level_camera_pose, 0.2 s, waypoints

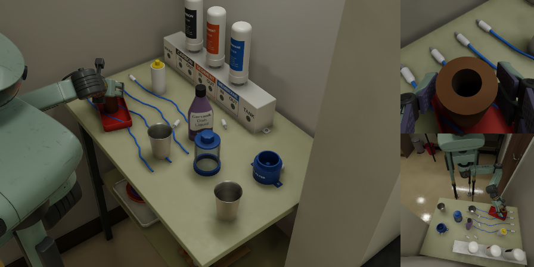R -290 886 1192, 5 64 76, 100 0 -7, 66. Base. Camera 963, 0 67 74, 100 0 0
R427721548505564576600500493066 B500500500

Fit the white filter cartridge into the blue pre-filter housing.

R427719546
